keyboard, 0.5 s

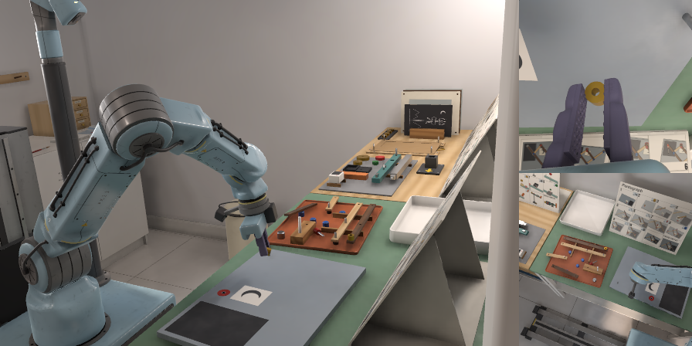R -21 480 1038, 17 98 0, 20 -3 98, 16. Base. Camera 559, -2 28 96, 100 7 0

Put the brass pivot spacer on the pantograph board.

> d1 f2 w5 i5 e14 j12 x8
